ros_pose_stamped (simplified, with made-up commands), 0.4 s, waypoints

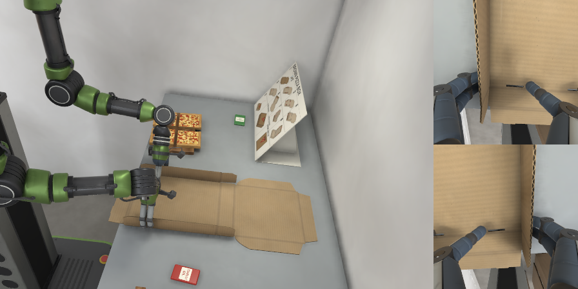R 418 -39 854, 0 1 -100, 0 -100 -1, 68, tips 0 -41 141, 12 42 142, -12 46 146. L 419 139 852, -1 -1 -100, -1 -100 1, 70, tips 0 42 141, 12 -42 142, -12 -47 146. Base. Camera 599 -809 1828, 1 77 -64, 99 6 9
right_pose: {position: {x: 0.4184, y: -0.0391, z: 0.8541}, orientation: {x: -1.000, y: 0.002, z: 0.000, w: 0.003}}
right_gripper: {position: 0.0685}
right_thumb: {thumb_x: 0.0000, thumb_y: -0.0414, thumb_z: 0.1406}
right_index: {index_x: 0.0115, index_y: 0.0421, index_z: 0.1424}
right_middle: {middle_x: -0.0115, middle_y: 0.0461, middle_z: 0.1461}
left_pose: {position: {x: 0.4195, y: 0.1389, z: 0.8524}, orientation: {x: 1.000, y: -0.005, z: -0.004, w: 0.006}}
left_gripper: {position: 0.0697}
left_thumb: {thumb_x: 0.0000, thumb_y: 0.0421, thumb_z: 0.1409}
left_index: {index_x: 0.0115, index_y: -0.0424, index_z: 0.1425}
left_middle: {middle_x: -0.0115, middle_y: -0.0471, middle_z: 0.1465}
base: {forward: 0.0000, left: 0.0000, turn_left: 0.000}

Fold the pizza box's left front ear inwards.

right_pose: {position: {x: 0.4184, y: -0.0480, z: 0.8493}, orientation: {x: -1.000, y: 0.002, z: 0.000, w: -0.019}}
right_gripper: {position: 0.0722}
right_thumb: {thumb_x: 0.0000, thumb_y: -0.0450, thumb_z: 0.1457}
right_index: {index_x: 0.0115, index_y: 0.0442, index_z: 0.1469}
right_middle: {middle_x: -0.0115, middle_y: 0.0439, middle_z: 0.1467}
left_pose: {position: {x: 0.4194, y: 0.1480, z: 0.8474}, orientation: {x: 1.000, y: -0.005, z: -0.005, w: -0.015}}
left_gripper: {position: 0.0721}
left_thumb: {thumb_x: 0.0000, thumb_y: 0.0447, thumb_z: 0.1451}
left_index: {index_x: 0.0115, index_y: -0.0436, index_z: 0.1466}
left_middle: {middle_x: -0.0115, middle_y: -0.0447, middle_z: 0.1470}
base: {forward: -0.0002, left: 0.0000, turn_left: 0.000}
